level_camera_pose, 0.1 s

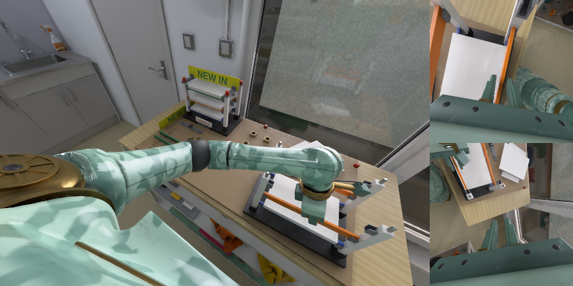R 457 208 105, 24 91 35, 50 -42 76, 16. L 284 471 173, 30 94 -17, -50 0 -87, 24. Base. Head 34 45. Camera 641, 0 71 71, 100 0 0
R614552276524591535550458576016 L571618293530594483450500413024 B500500500 E500500

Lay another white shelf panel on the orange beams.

L571615293530594483450500413024
